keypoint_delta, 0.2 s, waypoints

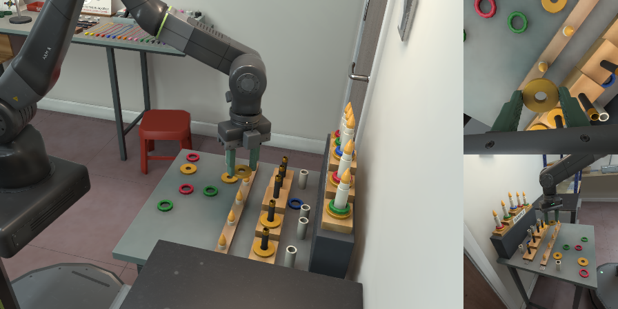R 43 544 784, 0 100 0, 90 0 43, 46. Base. Camera 680, 2 54 84, 100 -4 0

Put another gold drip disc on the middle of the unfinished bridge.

R547492496506500502498499498 B500500500
